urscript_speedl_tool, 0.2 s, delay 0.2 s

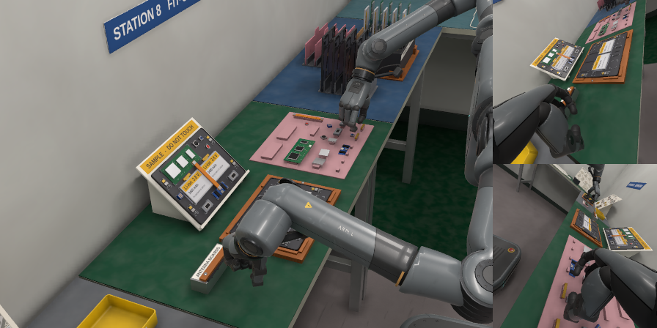R 280 828 1496, -1 100 0, -60 0 -80, 18, tips 17 22 107, 26 70 109, 6 44 75, -13 40 67. L -31 793 852, 0 100 1, 42 0 -91, 9, tips 17 -28 107, 26 -64 109, 6 -44 74, -13 -40 66. Base. Camera 869, -3 53 85, 100 5 0

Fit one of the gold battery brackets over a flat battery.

speedl(in_tool([0.000, -0.001, 0.017, 0.00, 0.00, 0.00]), a=5) # right
rq_move(206) # right
set_thumb([0.000, 0.000, 0.000]) # right
set_index([0.000, 0.000, 0.000]) # right
set_middle([0.000, 0.000, 0.000]) # right
set_ring([0.000, 0.000, 0.000]) # right
speedl(in_tool([0.000, 0.000, 0.000, 0.00, 0.00, 0.00]), a=5) # left
rq_move(229) # left
set_thumb([0.000, 0.000, 0.000]) # left
set_index([0.000, 0.000, 0.000]) # left
set_middle([0.000, 0.000, 0.000]) # left
set_ring([0.000, 0.000, 0.000]) # left
set_base([0.000, 0.000, 0.00])
